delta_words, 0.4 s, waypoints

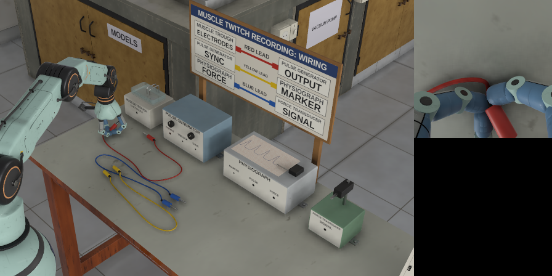R -345 1305 1808, 2 100 3, 55 -4 83, 3, tips 0 -2 135, 15 4 133, -9 6 131. Base. Camera 1308, 0 59 81, 100 -1 0

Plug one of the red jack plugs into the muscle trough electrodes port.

R left 1 down 1 tipaway 0 close 3t500493497i496501497m498501500 B500500499
